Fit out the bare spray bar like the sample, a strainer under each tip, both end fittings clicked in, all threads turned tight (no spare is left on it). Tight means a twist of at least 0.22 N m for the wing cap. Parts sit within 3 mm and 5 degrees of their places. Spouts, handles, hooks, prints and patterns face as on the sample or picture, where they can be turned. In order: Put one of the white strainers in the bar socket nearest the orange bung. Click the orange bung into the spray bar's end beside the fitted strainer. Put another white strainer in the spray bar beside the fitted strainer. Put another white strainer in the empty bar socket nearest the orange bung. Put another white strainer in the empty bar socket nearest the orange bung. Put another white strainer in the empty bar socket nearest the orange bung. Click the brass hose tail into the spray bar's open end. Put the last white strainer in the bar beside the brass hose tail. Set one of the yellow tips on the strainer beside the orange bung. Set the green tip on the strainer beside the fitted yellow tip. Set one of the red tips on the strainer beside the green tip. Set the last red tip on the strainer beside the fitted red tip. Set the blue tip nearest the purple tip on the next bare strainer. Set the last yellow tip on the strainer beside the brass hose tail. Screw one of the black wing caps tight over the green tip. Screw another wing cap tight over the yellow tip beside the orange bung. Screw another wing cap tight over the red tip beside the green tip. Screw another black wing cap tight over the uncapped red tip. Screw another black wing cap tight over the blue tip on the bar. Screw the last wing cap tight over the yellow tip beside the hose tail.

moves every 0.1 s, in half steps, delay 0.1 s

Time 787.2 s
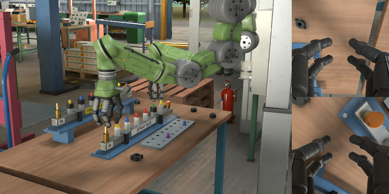C515 R516637752500600500536500407032t518476647i518524646m482524647r482476646e585580718 L470610573500600500450500413028t518522647i518478646m482478647r482522647e538573599

R535526564503410500500
R535526564503410500500
R538528564503410500500
R537528562502410499500
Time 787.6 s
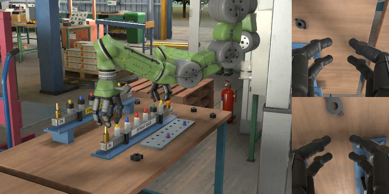C515 R524644767500600500589500455032t518476647i518524646m482524647r482476646e587580723 L470611573500600500450500413028t518522647i518478646m482478647r482522647e538573599

R533524558502416499500
R528518547501434502500
R518512531501456502500
R510504513501478502500
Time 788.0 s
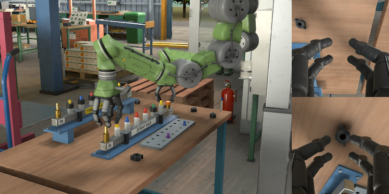C515 R530649778500600499600500507032t518476647i518524646m482524647r482476646e587579727 L470611573500600500450500413028t518522647i518478646m482478647r482522647e538573599

R504500502
hold
hold
hold
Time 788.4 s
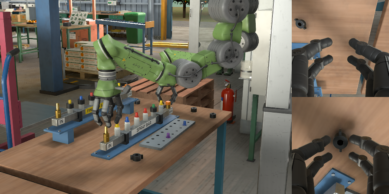C515 R530650779499600500599501513032t518476647i518524646m482524647r482476646e588579727 L470611573500600500450500413028t518522647i518478646m482478647r482522647e538573599

R501516502t500502500i500499500m500498500r500501500e495514504
R498530501502498499500t500505500i500495500m500495500r500504500
R500532500t500505500m500495500
R500522500500500500500t500505500i500495500m500495500r500504500
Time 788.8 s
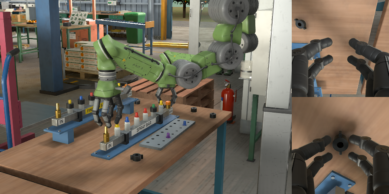C515 R530653779500600500599500513028t518478647i518523646m482522647r482477646e587581727 L470611573500600500450500413028t518522647i518478646m482478647r482522647e538574599

R502516499t500505500i500495500m500495500r500504500
Rt500505500i500495500m500495500r500504500
R503498500t500505500i500495500m500495500r500504500
Rt500505500i500495500m500495500r500504500
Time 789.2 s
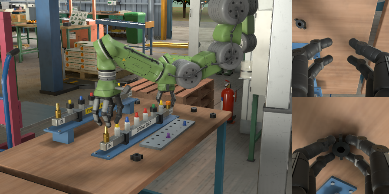C515 R530657779500600500599500513015t518485647i518516647m482515647r482482646e587582728 L470610573500600500450500413028t518522647i518478646m482478647r482522647e538574599

Rt500500499i500495500m500494500r500504500
Rt500499500i500500499m500494500r500504501
Ri500501499m500493499r500504500
Rt500501500i500501500m500492499r500499500
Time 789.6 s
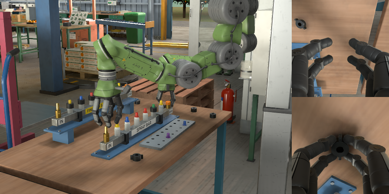C515 R530656779500600500599500513013t518485647i518513646m482512648r482485647e587582728 L470611573500600500450500413028t518522647i518478646m482478647r482522647e538574599

Rt500504498i500496499m500493497r500505498
Rt500508496i500489496m500488494r500511495
Rt500512495i500484494m500483491r500518493
Rt500509497i500489496m500487494r500512495
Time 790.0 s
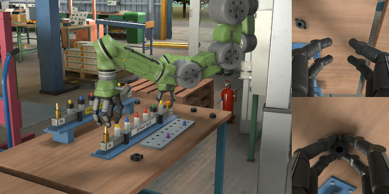C515 R530656779500600500599500513010t519486646i518512646m482510647r482487646e587582728 L470611573500600500450500413028t518522647i518478646m482478647r482522647e538574599

R502496499
R502492499
R499480496t499507497i500491496
R496468488500496500500
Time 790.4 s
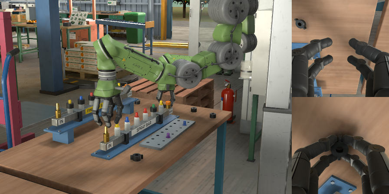C515 R530656779500600500599500513007t519487646i518511646m482509647r482488646e587582727 L470611573500600500450500413028t518522647i518478646m482478647r482522647e538574599

R480458460500484500500
R466450431500474500500
R454444409500466500500
R450442400499462498500t499509496i500488495m500486493r500514494
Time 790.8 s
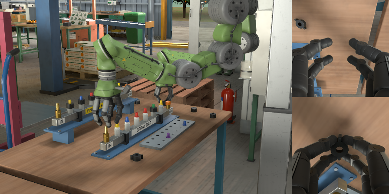C515 R526648771500600501597500523007t519487646i518511645m482509647r482488646e587580724 L470610573500600500450500413028t518522647i518478646m482478647r482522647e538574599

R448442397499462498500t499510495i500487494m500484492r500515493
R454442395497462500500i500486494m500483492r500516493
R471442392497460500500
R497444392498460501500
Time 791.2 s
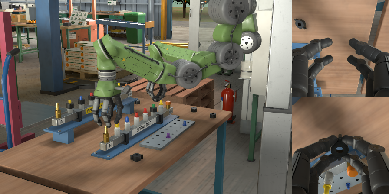C515 R514634747500600501585500552006t519488646i518510645m482509646r482488646e586575716 L470611573500600500450500413028t518522647i518478646m482478647r482522647e538574599

R523452398498462501500
R542466409497466500500
R540484433499474498500
R526496458499484498500
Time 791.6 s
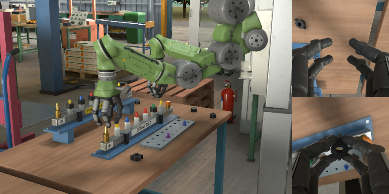C515 R517626728499600501571500571006t519488646i518510645m482508646r482488646e593574710 L470611573500600500450500413028t518522647i518478646m482478647r482522647e538574599

R511502482499492498500
Rt500506498i500491497m500488495r500511496
R501500502497500500500
hold
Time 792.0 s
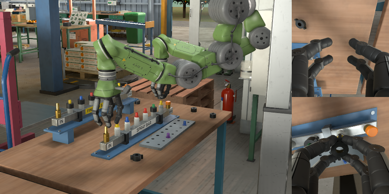C515 R520625722500600501565499576007t519488646i518510645m482509646r482488646e596574708 L470611573500600500450500413028t518522647i518478646m482478647r482522647e538574599

Ri500491496
hold
hold
R505508504
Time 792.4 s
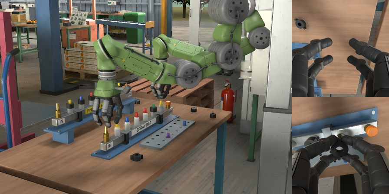C515 R521625722500600500565500576007t519487646i518510646m482509646r482488646e596574709 L470611573500600500450500413028t518522647i518478646m482478647r482522647e538574599

R506516505
R505524504
R504528502501500502500
R503530500
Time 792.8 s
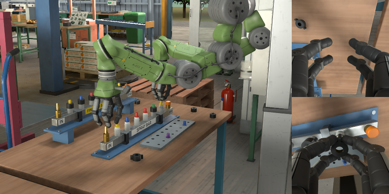C515 R521629723500600500565500576007t519487646i518510646m482509646r482488646e597576708 L470611573500600500450500413028t518522647i518478646m482478647r482522647e538574599

R503530500
R501526502
R503522500500504500500
R503514500500522500500
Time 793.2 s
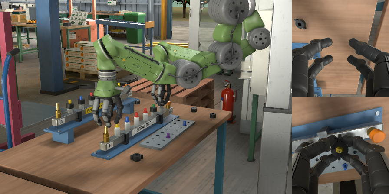C515 R521634723500600500565500576007t519487646i518510646m482509646r482488646e597578708 L470611573500600500450500413028t518522647i518478646m482478647r482522647e538574599

R503504500500546500500
R502504499500574500500t499507497i500490496m500486494r500512495
R502504499500598500500t499509496i500488495m500485493r500514494e500510500
R502504499498608501500t499509496i500486494m500483492r500515493
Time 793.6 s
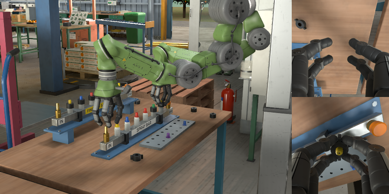C515 R521636723500600500585500552006t519488646i518510645m482509646r482488646e597579708 L470610573500600500450500413028t518522647i518478646m482478647r482522647e538574599

R502504499498612501500t499509496
R502504499500610500500r500515494
R502504499500612500500
R502504499500612500500
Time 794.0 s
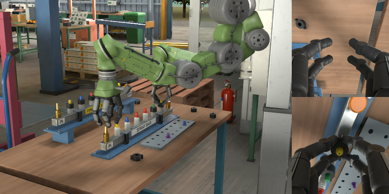C515 R521636722500600500597500477005t519489645i518510645m482508646r482489645e597582708 L470610573500600500450500413028t518522647i518478646m482478647r482522647e538574599

R500504500498612501500
R500504500498612501500
R501504502497610500500
R501504502499610498500
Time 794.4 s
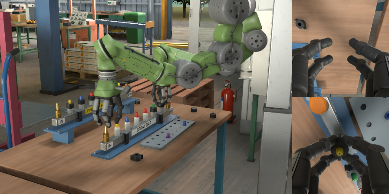C515 R521636722499600500551501414005t519489645i518510645m482508646r482489646e596585708 L470611573500600500450500413028t518522647i518478646m482478647r482522647e538574599

R501504502500610500500
R501502502500612500500
R504502502498612501500
R504504502498612501500
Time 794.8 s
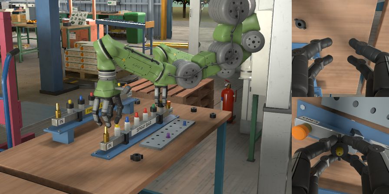C515 R521636722500600500475500403005t519489645i518510645m482508646r482489646e595588709 L470611573500600500450500413028t518522647i518478646m482478647r482522647e538574599

R504504502499610498500
R504502502499612498500
R506502501500612500500
R506502501498612501500
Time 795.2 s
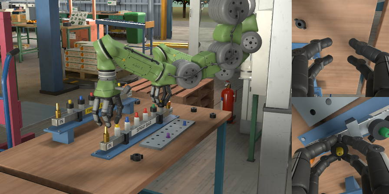C515 R520636722500600500413500450005t519489645i518510645m482508646r482489646e595591709 L470611573500600500450500413028t518522647i518478646m482478647r482522647e538574599

R504502499498610501500
R504502499498610501500
R504502499499608498500
R504502499499590498500
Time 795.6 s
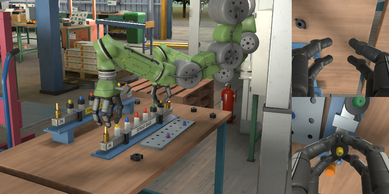C515 R520636723499600501407499537005t519489645i518510645m482508646r482489646e594594709 L470611573500600500450500413028t518522647i518478646m482478647r482522647e538574599

R503502498500564500500
R505502496498536501500
hold
R503502498
